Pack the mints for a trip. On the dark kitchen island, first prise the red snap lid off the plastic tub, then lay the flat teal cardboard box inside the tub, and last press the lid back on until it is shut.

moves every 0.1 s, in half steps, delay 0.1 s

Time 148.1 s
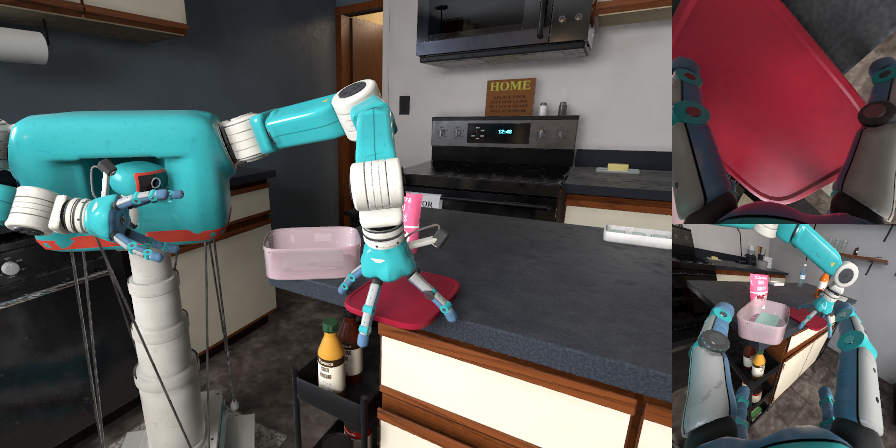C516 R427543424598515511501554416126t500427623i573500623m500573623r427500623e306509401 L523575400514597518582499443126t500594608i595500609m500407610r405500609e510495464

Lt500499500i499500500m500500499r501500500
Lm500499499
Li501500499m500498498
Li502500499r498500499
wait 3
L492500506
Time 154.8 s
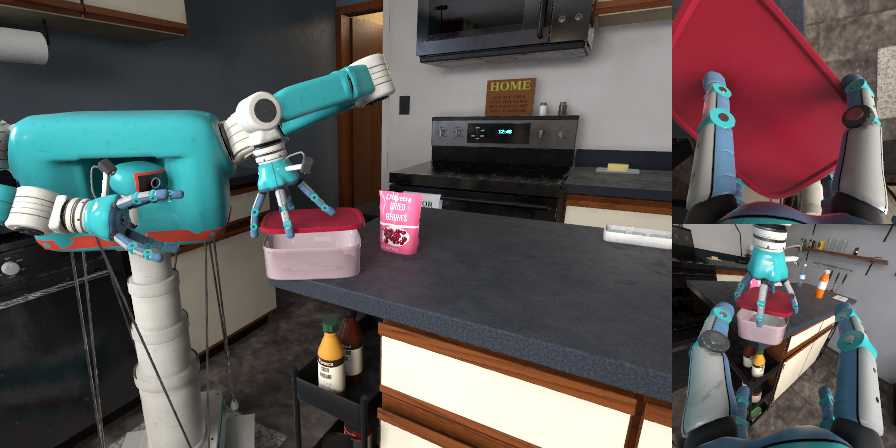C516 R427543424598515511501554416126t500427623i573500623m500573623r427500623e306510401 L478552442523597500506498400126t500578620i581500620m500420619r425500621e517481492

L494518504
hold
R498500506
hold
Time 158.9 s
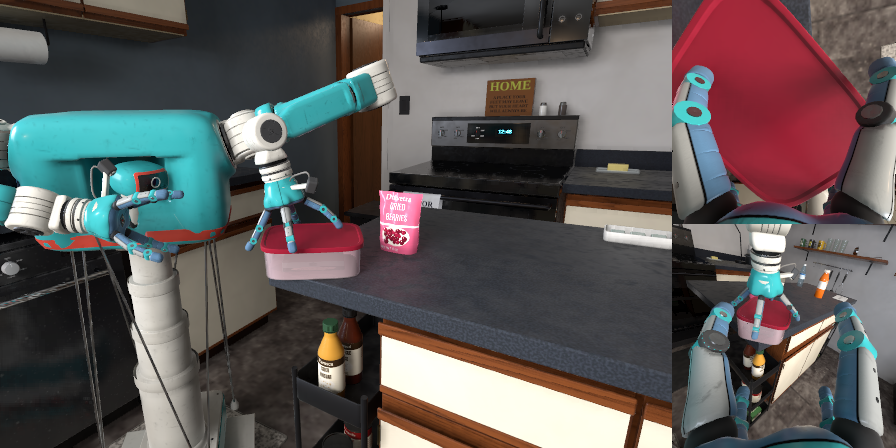C516 R427543423598515511501554416126t500427623i573500623m500573623r427500623e306510401 L481559444523597499505498400126t500595609i583500616m500404609r405500609e518483493

L493500512t500498500i506500497m500501500r499500499
L495500512t500500499i508500495m500500499r505500502
L496500508t500498502m500502500
Lt500497503m500504502r505500502
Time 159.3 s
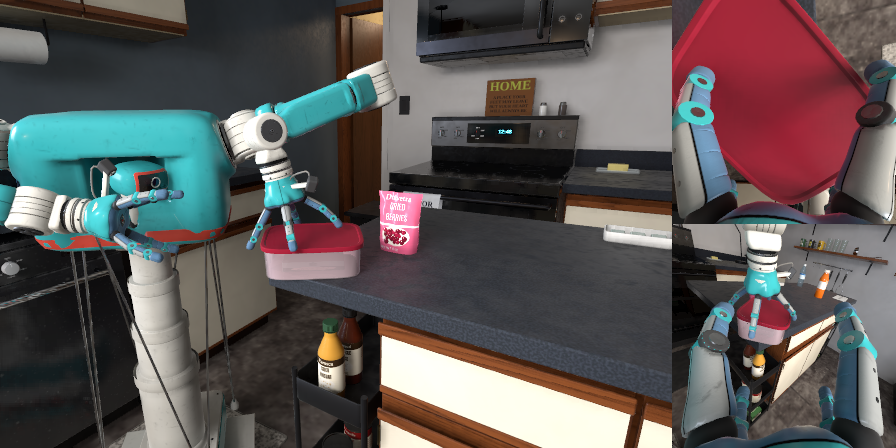C516 R427543424598515511501554416126t500427623i573500623m500573623r427500623e306510401 L481559445523597499505498400126t500593610i588500613m500406610r409500612e518483495

Lt500499501i499500500m500502502r499500499
Lt500499501i501500500m500502501r500500499
Lt500503497i505500497m500497498r496500497
L494498502i506500496r496500497
L494494500t500503497i504500497
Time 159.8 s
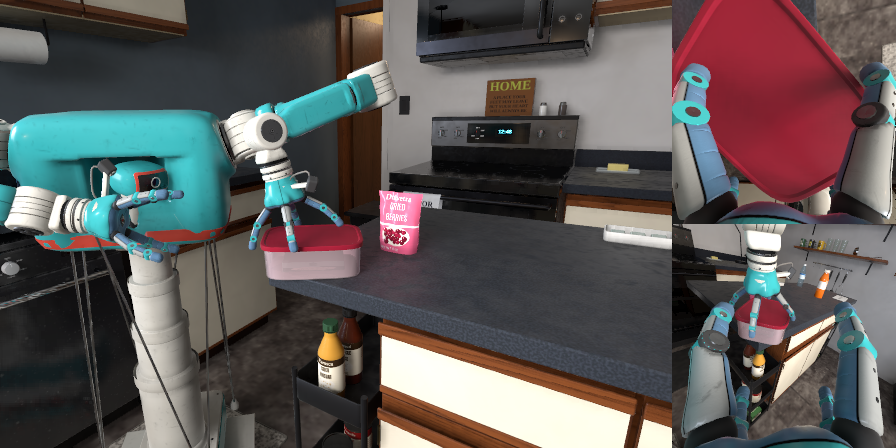C516 R427543424598515511501554416126t500427623i573500623m500573623r427500623e306510401 L481559445523597499505498400126t500593610i592500610m500407610r408500611e518483495

L496484498500502500500m500498499
L496470498502506500500
L496456498502510500500
L498448500504516498500t500496504i495500503m500504502r505500503
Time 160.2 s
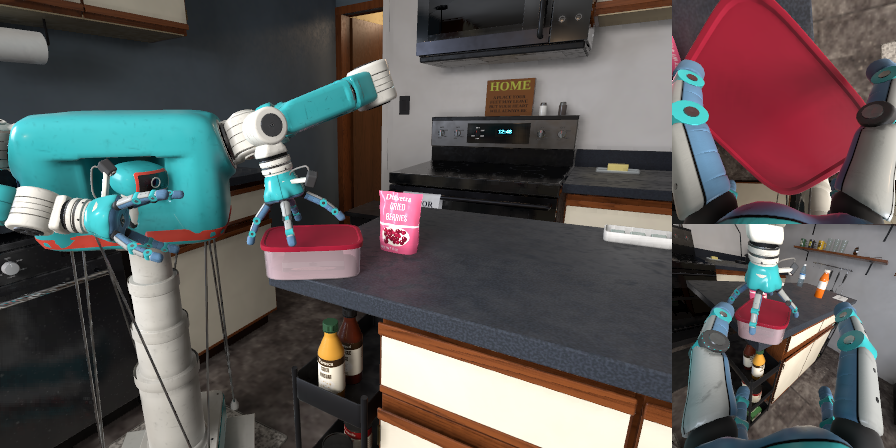C516 R427543423598515511501554416126t500427623i573500623m500573623r427500623e306510401 L481552444523597499500499400126t500594608i593500610m500405609r407500610e518482496

L502454502506524498500t500488509i488500508m500511507r512500508
L508468502508528498500t500488509i488500508m500511507r512500508
L514480503508532498500t500487509i488500508m500511508r512500508
L518486503508534496500t500488507i489500507m500512508r511500507
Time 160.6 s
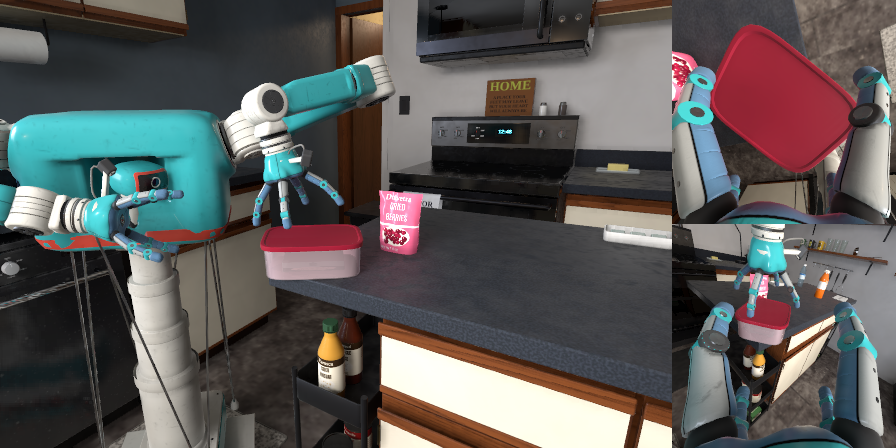C516 R427543424598515511501554416126t500427623i573500623m500573623r427500623e306510401 L483545444524597499483504402126t500583617i583500617m500415615r417500617e518481500

L518488505508534496500t500495503i496500503m500511507r504500503
L518488505508536498500t500498501i495500503m500507504r505500503
L520490503508536498500t500499501i496500502m500504502
L524496501508536496500m500502501
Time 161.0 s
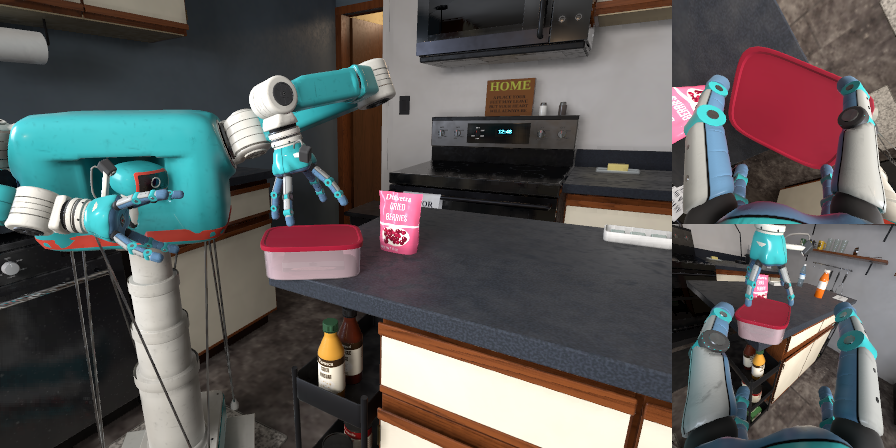C516 R427543424598515511501554416126t500427623i573500623m500573623r427500623e306510401 L489542444526597498454511412126t500575622i575500622m500426623r426500622e519482505

L530506500510536497500t500501500m500503501r502500501
L536514498510534497500t500497501i492500503m500508503r508500503
L536516498508532498500t500498501i499500500m500501500r501500500
L532514500506530498500i501500499m500498499
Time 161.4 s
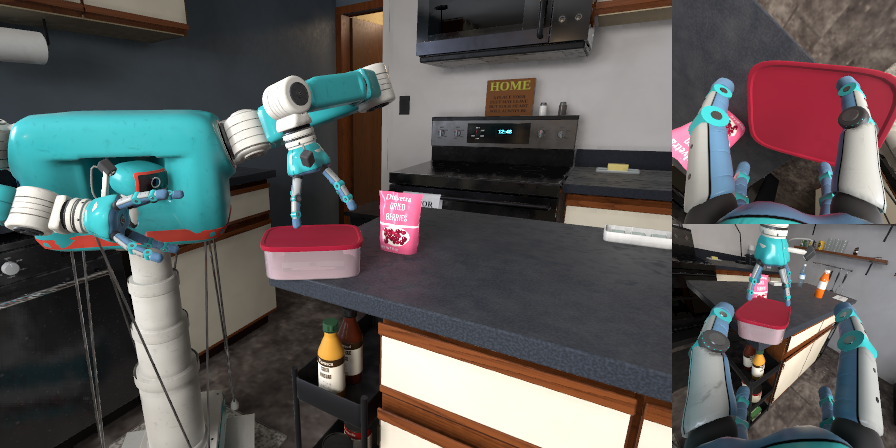C516 R427543423598515511501554416126t500427623i573500623m500573623r427500623e306510401 L496544443527596498435517426126t500573623i570500624m500430624r430500624e520485510

L520510501504520498500r497500499
L508506502502510498500
Li501500500m500499500
L496500502500502500500
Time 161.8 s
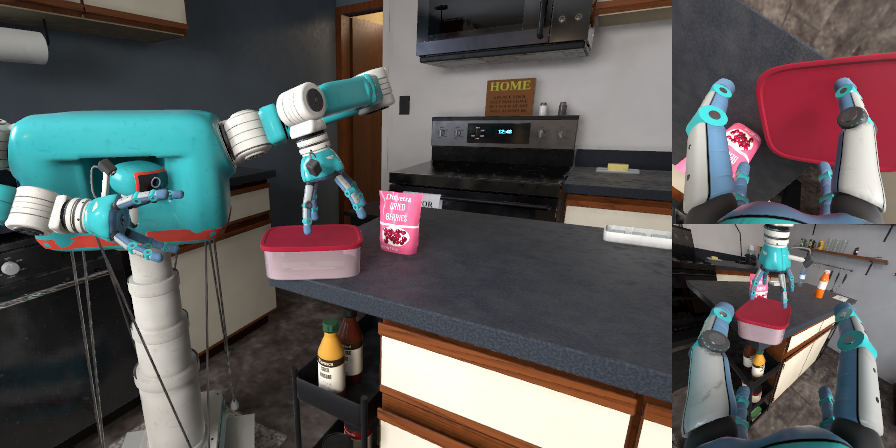C516 R427543424598515511501554416126t500427623i573500623m500573623r427500623e306510401 L501546442528596497426520435126t500573623i572500623m500427623r427500623e520485512

hold
hold
L496504504
L496512504
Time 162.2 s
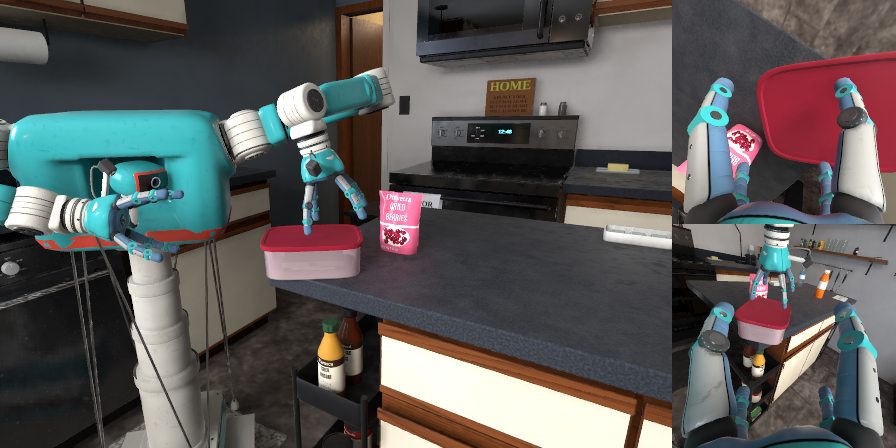C516 R427543423598515511501554416126t500427623i573500623m500573623r427500623e306510401 L501547442528596497426519436126t500573623i573500623m500427623r427500623e520485512

L496518502
L496520502
L494520502
L496520504
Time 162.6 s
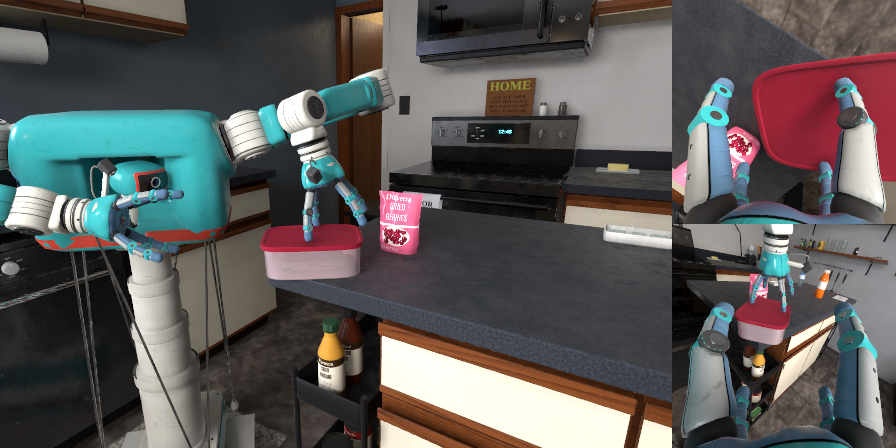C516 R427543423598515511501554416126t500427623i573500623m500573623r427500623e306510401 L501550442528596497426520436126t500573623i573500623m500427623r427500623e520486511

L496526504
L496530504
L496530504t500500499
hold
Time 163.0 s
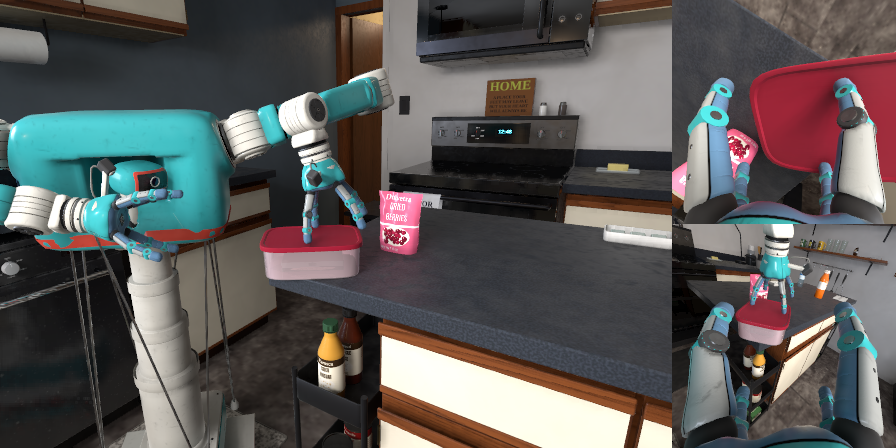C516 R426543424598515511501554416126t500427623i573500623m500573623r427500623e306510401 L501551442525597497425518436126t500572624i573500623m500427623r426500623e520486511

L498524506t500501499
L496518506t500501500
L496512506r502500501
L496508506
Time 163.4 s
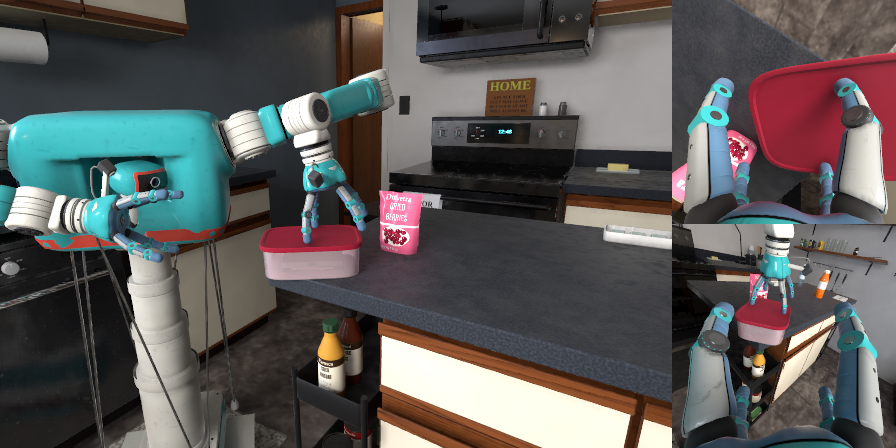C516 R427543424598515511501554416126t500427623i573500623m500573623r427500623e306510401 L501551442524597498425517436126t500573623i573500623m500427623r427500623e520486511

hold
hold
Lr502500501
hold
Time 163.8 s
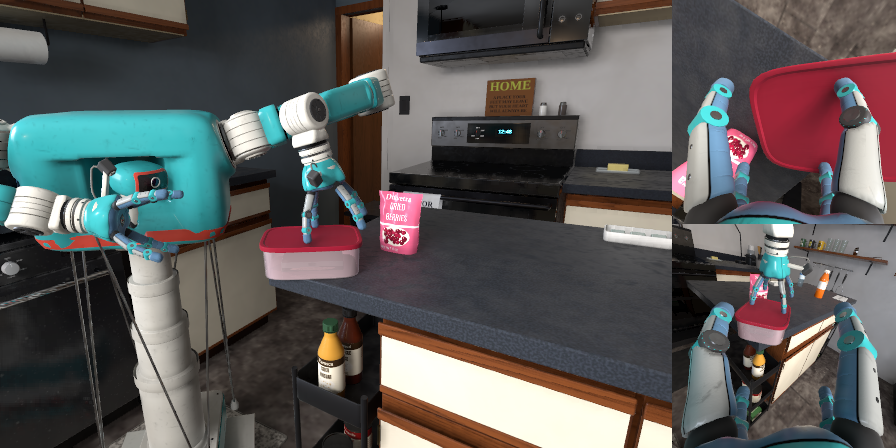C516 R427543424598515511501554416126t500427623i573500623m500573623r427500623e306510401 L501551442526597498426518436126t500573623i573500623m500427623r427500623e520486511

hold
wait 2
L502510500498502496500
L512508495498504494500
L533506488498508492500r503500501
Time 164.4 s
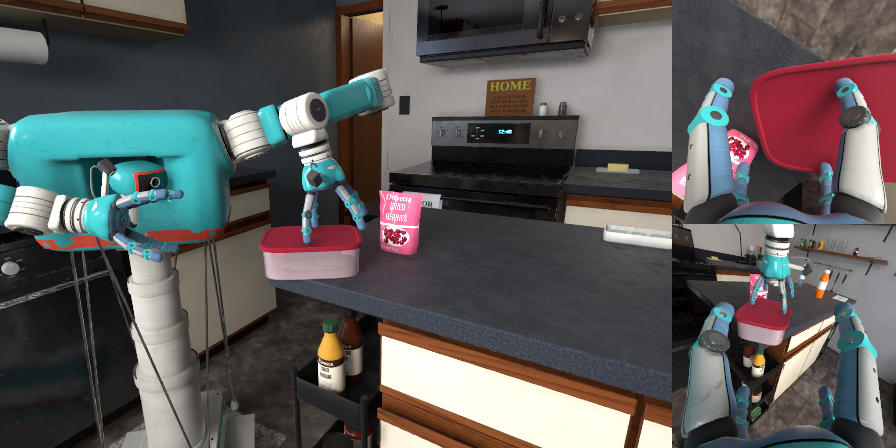C516 R427543424598515511501554416126t500427623i573500623m500573623r427500623e306510401 L502551441526596497425519437126t500574623i573500623m500427623r425500622e520486510

L549506481498510492500t500500501r505500502
L557506477496512492500t500499501
L561506477496512492500r506500502
L561506479499512490500t500497501r507500503
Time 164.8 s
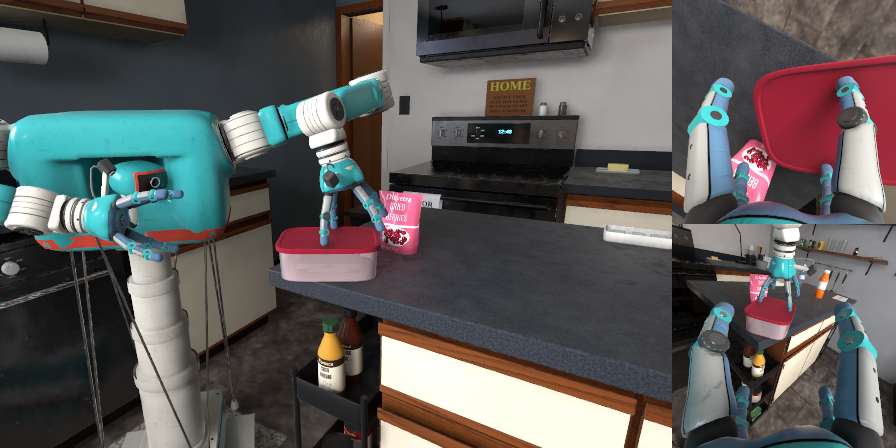C516 R427543424598515511501554416126t500427623i573500623m500573623r427500623e306510401 L515551435529596494419521445126t500575623i573500623m500427623r424500622e520487512

L561506479499512490500r508500503e500494464
L561506479496512492500r509500503
L567504479497512490500t500496502
L567506479497512490500r510500504
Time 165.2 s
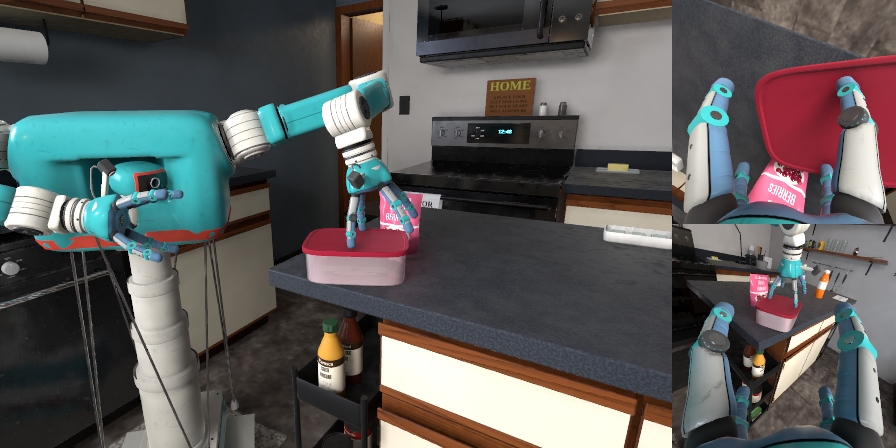C516 R427543424598515511501554416126t500427623i573500623m500573623r427500623e306510401 L527550431531595491416523451126t500575623i573500623m500427623r425500622e520487512

L565506479497512490500t500495502r510500504
L565506481497512490500
L565506481496514492500t500494502r511500504
L565506481494514492500
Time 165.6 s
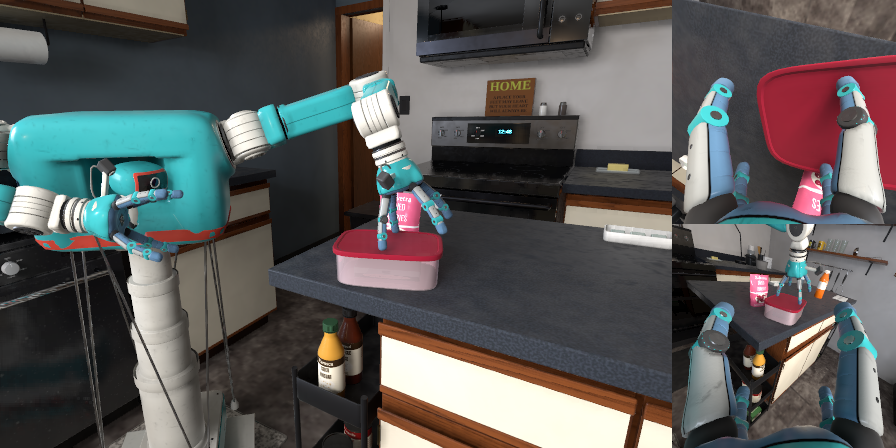C516 R427543424598515511501554416126t500427623i573500623m500573623r427500623e306510401 L540550426534593486412526459126t500574623i573500623m500427623r425500622e520487510

L565506483494512492500r511500504
L563506483496512492500t500495501r512500504
L563508483494512492500r511500504
L563508485494512492500
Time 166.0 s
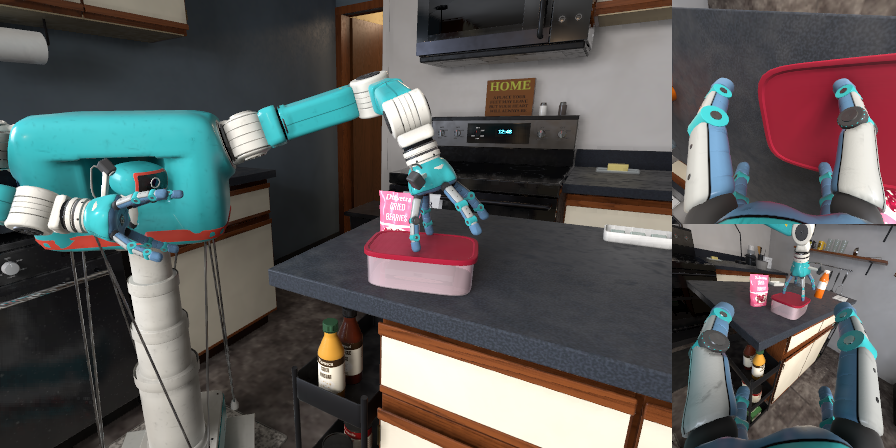C516 R427543424598515511501554416126t500427623i573500623m500573623r427500623e306510401 L556549420536591481410529468126t500570624i573500623m500427623r428500623e520487507

L563508487494512492500t500498500r510500504
L563508487494514492500t500501500
L565508487494514494500
L563508487492512494500t500502500
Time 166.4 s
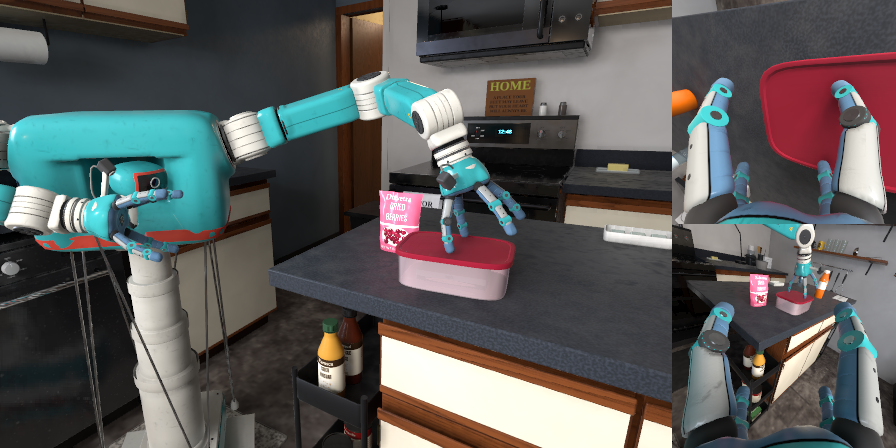C516 R427543424598515511501554416126t500427623i573500623m500573623r427500623e306510401 L568549417537590477408531475126t500571624i573500623m500427623r430500625e521488502

L561508487492512494500r506500502
L563508487494514496500t500502500r505500502
L561508487494514496500r504500501
L549508489494512496500t500501499r503500501
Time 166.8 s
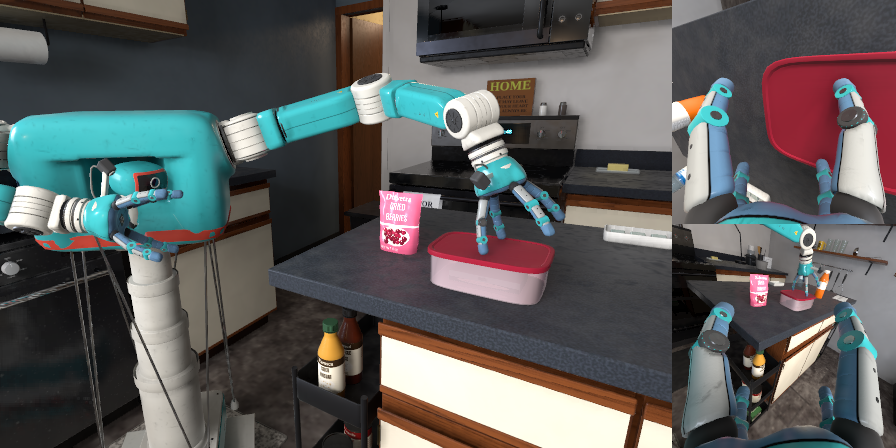C516 R427543424598515511501554416126t500427623i573500623m500573623r427500623e306510401 L582548413537589472407533483126t500573624i573500623m500427623r432500625e521491495

L530510492494512498500r502500500
L514512495496510498500r501500500
Lr501500500
L498512504r500500501
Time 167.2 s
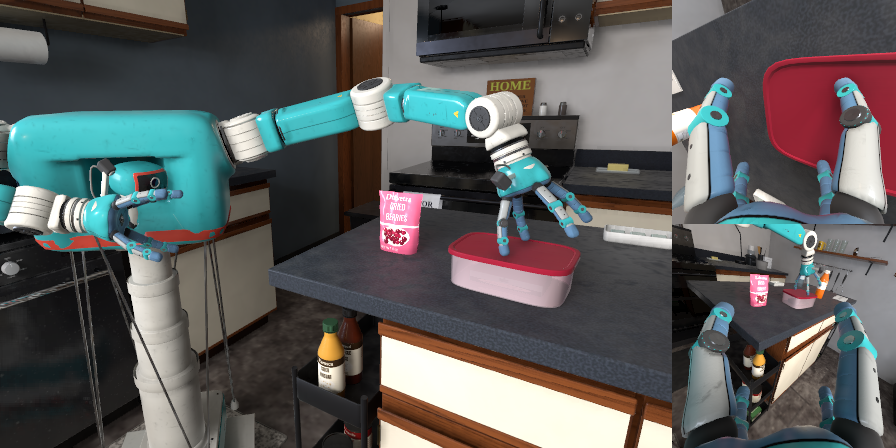C516 R426543424598515511501554416126t500427623i573500623m500573623r427500623e306510401 L587548411536588470407534488126t500573623i573500623m500427623r430500624e520493489

Lr500500501
Lr500500501
Lt500500501r501500500
Lr500500499
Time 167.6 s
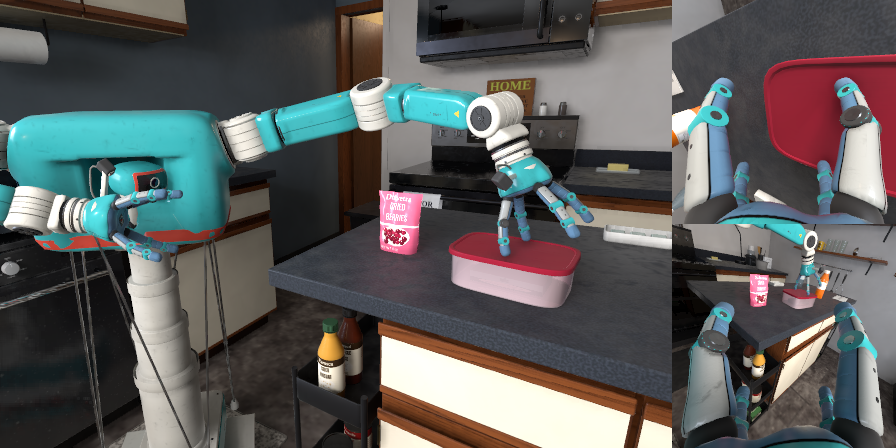C516 R426543424598515511501554416126t500427623i573500623m500573623r427500623e306510401 L587548410536588470407534488126t500573623i573500623m500427623r429500624e520493489

L496510508
L496506508r499500499
L493492510
L489476511t500499500r499500500
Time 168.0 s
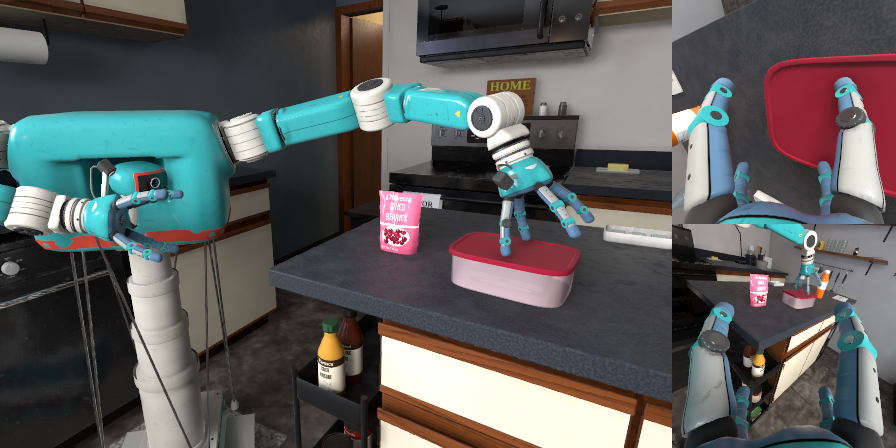C516 R427543423598515511501554416126t500427623i573500623m500573623r427500623e306510401 L588548411536588470407533488126t500573624i573500623m500427623r428500623e520493490

L481452521496500498500
L462436532496498498500r499500500
L440438539
L426448540
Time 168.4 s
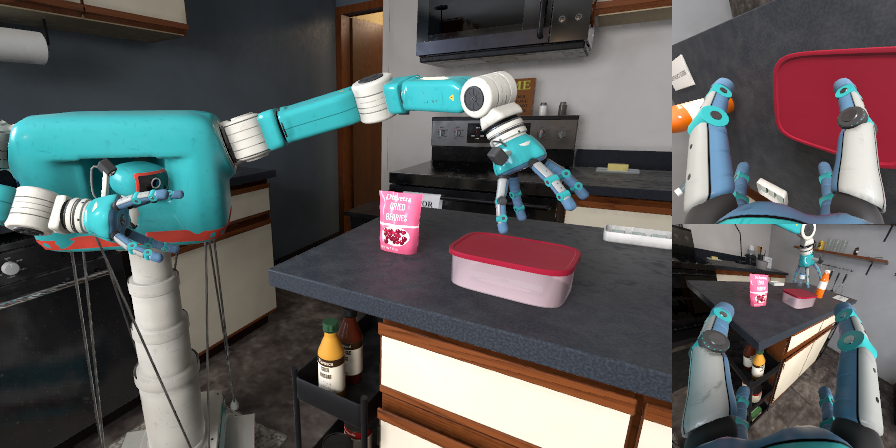C516 R427543424598515511501554416126t500427623i573500623m500573623r427500623e306509401 L583536416537587468407535486126t500572623i573500623m500427623r427500623e520488501

L430456540
L442460539
L458474528
L475488517
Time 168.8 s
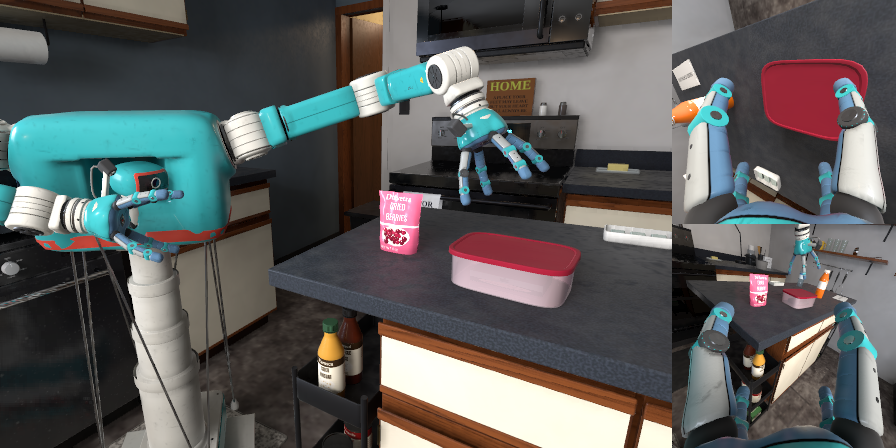C516 R427543424598515511501554416126t500427623i573500623m500573623r427500623e306510401 L571527423537587468407535486126t500572623i573500623m500427623r427500623e520487513

L487496509
hold
hold
hold
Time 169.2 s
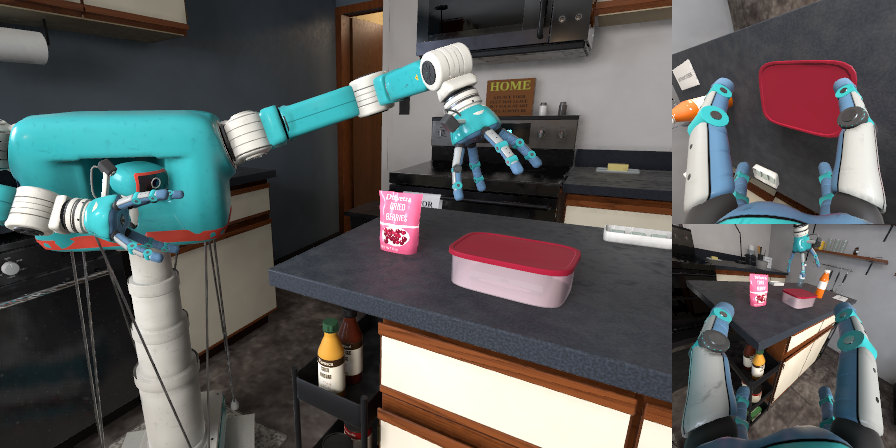C516 R427543423598515511501554416126t500427623i573500623m500573623r427500623e306510401 L570527423537587468407534486126t500572623i573500623m500427623r427500623e520487514

L494500504
hold
hold
hold
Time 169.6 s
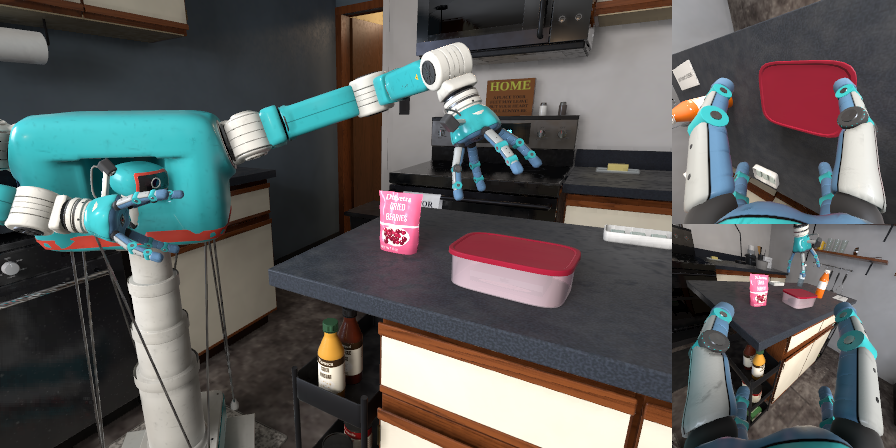C516 R427543423598515511501554416126t500427623i573500623m500573623r427500623e306510401 L570527423537587468407534486126t500572623i573500623m500427623r427500623e520487514

hold
hold
hold
hold
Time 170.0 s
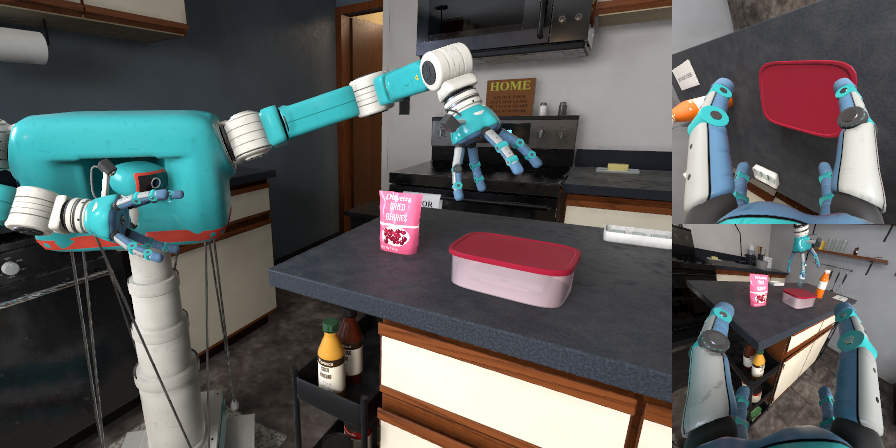C516 R427543423598515511501554416126t500427623i573500623m500573623r427500623e306510401 L570527423537587468407534486126t500572623i573500623m500427623r427500623e520487514

done
